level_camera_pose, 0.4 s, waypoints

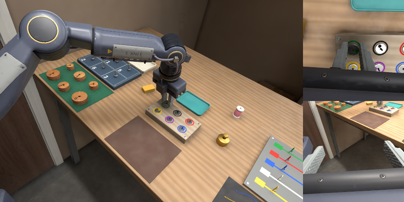R -17 389 -79, -10 26 96, 99 -2 11, 110. L 118 488 526, 13 98 12, 68 0 -73, 21. Camera 536, 8 69 72, 99 -12 0
R496597230490526596599498511110 L529622381513598512568500427021

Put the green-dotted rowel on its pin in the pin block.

R496597230490526596599497511110 L529624382512599511568500427011
